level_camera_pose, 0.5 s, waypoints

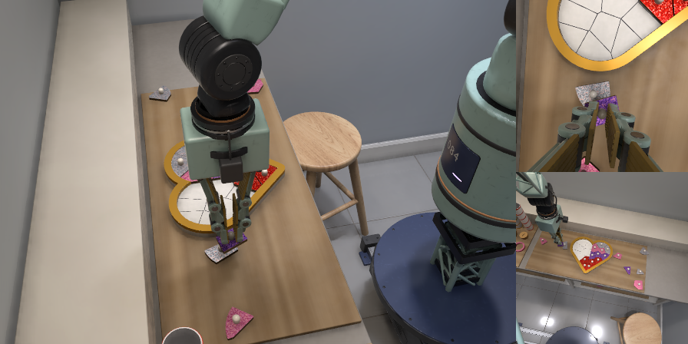R -53 688 571, 0 100 -1, 98 1 20, 12. Base. Camera 783, -1 70 72, 100 1 0
R487672393500600499598501520012 B500500500

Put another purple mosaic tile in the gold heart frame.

R488672406500600501556499583000
